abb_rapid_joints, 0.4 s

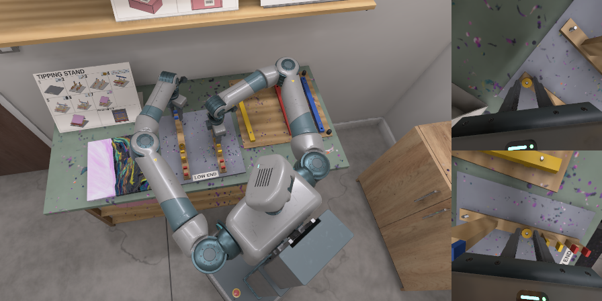R joints 98 35 -95 122 -84 86 -163, 495 -125 53, 0 1 -100, -94 35 1, 35. L joints 98 -1 -103 54 104 -85 164, 724 -52 53, -1 1 -100, -94 -35 0, 35. Torso joints 606. Base. Camera -43 283 1228, 35 -30 -89, -63 -77 1
T_ROB_R: MoveAbsJ [98.2,35.0,-94.6,121.7,-84.3,86.3,-163.2], vmax, fine, tool0;
T_ROB_R: g_MoveTo 35.0;
T_ROB_L: MoveAbsJ [98.5,-1.3,-102.8,53.5,104.4,-85.1,163.6], vmax, fine, tool0;
T_ROB_L: g_MoveTo 35.1;
Set_torso [606.2];
Set_base [0.0,0.0,0.0];

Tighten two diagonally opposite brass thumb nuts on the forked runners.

T_ROB_R: MoveAbsJ [98.2,35.0,-94.6,121.7,-84.2,86.3,-163.3], vmax, fine, tool0;
T_ROB_R: g_MoveTo 0.0;
T_ROB_L: MoveAbsJ [98.6,-1.0,-102.9,54.5,104.1,-84.6,164.3], vmax, fine, tool0;
T_ROB_L: g_MoveTo 0.0;
